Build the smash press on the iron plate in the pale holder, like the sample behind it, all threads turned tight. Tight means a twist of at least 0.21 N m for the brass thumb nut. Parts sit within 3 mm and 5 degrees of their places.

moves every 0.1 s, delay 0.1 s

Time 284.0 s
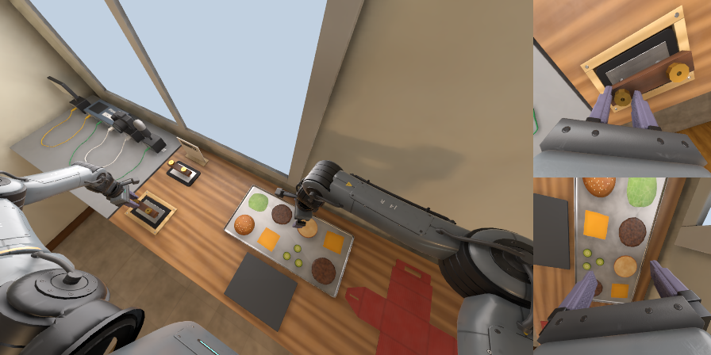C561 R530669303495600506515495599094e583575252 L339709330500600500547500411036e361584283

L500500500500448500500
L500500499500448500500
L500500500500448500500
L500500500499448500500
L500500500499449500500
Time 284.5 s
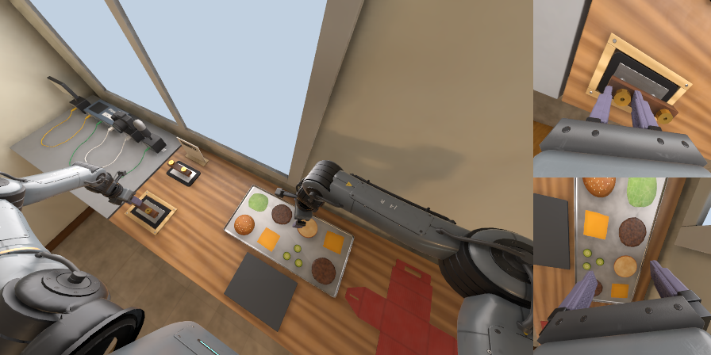C561 R530669303495600506515495599094e583575252 L339709330500600500600500500036e360585282

L500500500500449500500
L499500500500448501500
L499500500500448501500
L500500500500448500500
L500500500500448500500
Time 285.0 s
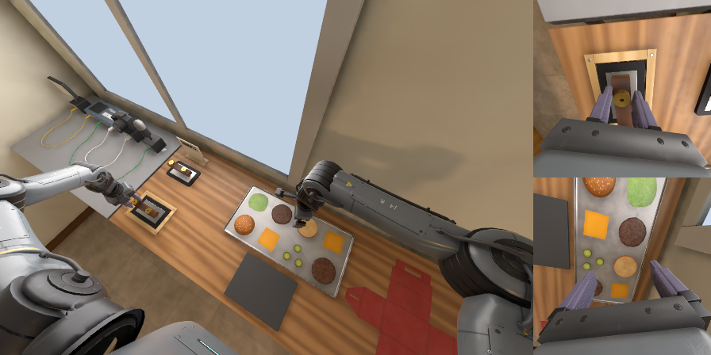C561 R530669303495600506515495599094e583575252 L339709330500600500555500583036e360585282

L500500500500449500500
L500500500500449500500e501497501
L500500500500448500500
L500499501500448500500
L500500499500448500500
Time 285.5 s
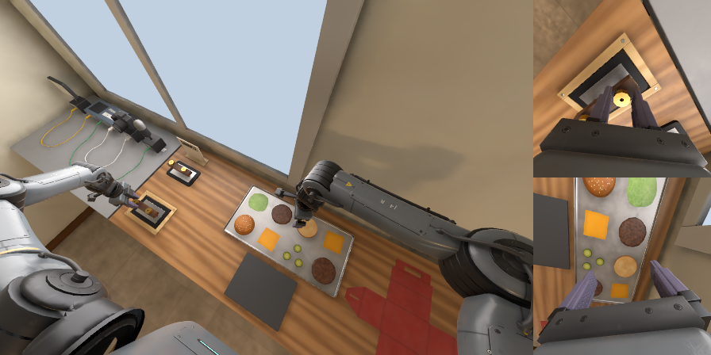C561 R530669303495600506515495599094e583575252 L339709331500600500461500592036e360585282

L500500499500448500500
L500500500500448500500
L500500501500448500500
L500500500500449500500
L500500500500449500500
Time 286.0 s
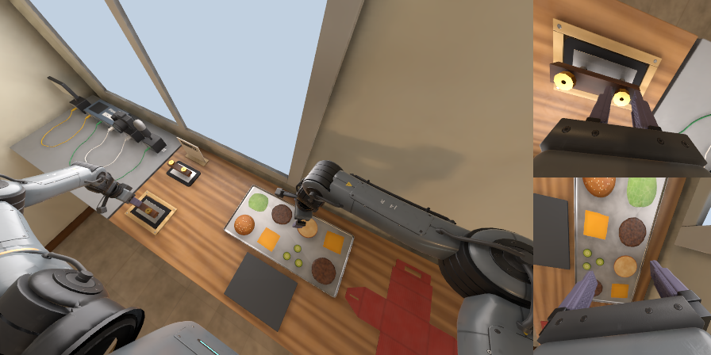C561 R530669303495600506515495599094e583575252 L339709330500600500402500518036e360585281

L500500500500448500500
L500500500500448500500
L500500500500451500464
L500500499500467500500
L500500499500485500500
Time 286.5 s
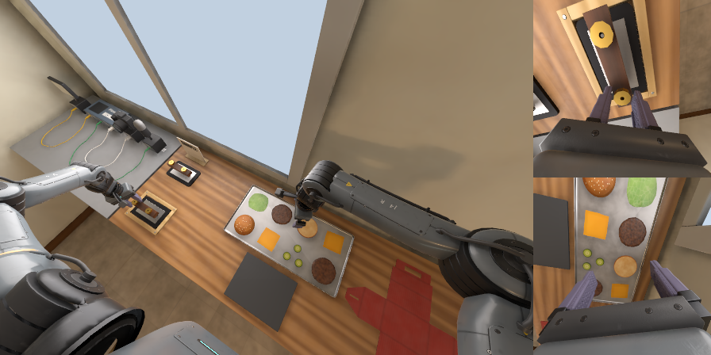C561 R530669303495600506515495599094e583575252 L339709330500600500427500432036e360586280

L501500501500495500500
hold
L500500500
hold
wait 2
L500500500500522500500
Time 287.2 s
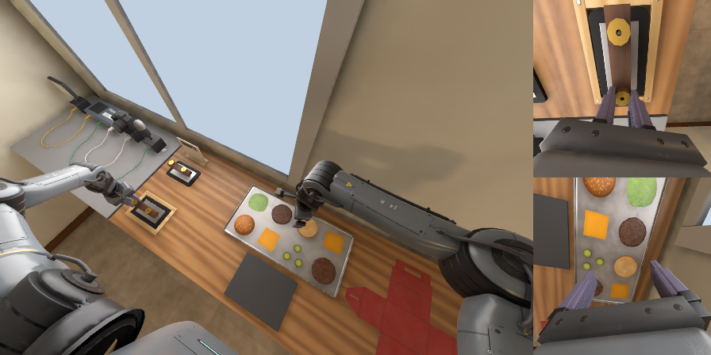C561 R530669303495600506515495599094e583575252 L339709330500600500432500427025e360586280

L500500500500544500500
L500500500500551500500
L500500500500551500500
L500500500500551500500
L500500500500551500500
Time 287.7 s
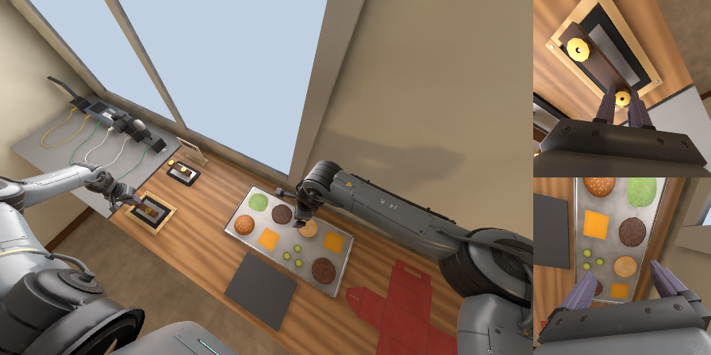C561 R530669303495600506515495599094e583575252 L339709330500600500401500489025e360586281

L499500500500552500500
L499500500500552500500
L499500500500551500500
L499500500500551500500
L499500500500552500500
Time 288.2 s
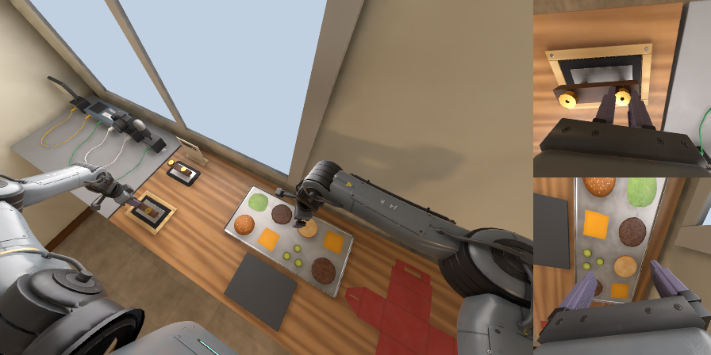C561 R530669303495600506515495599094e582575252 L339709330500600500443500582025e360585281

L499500500500552500500
L499500500500552500500
L499500500500551500500
L499500501500551500500
L499500501500551500500
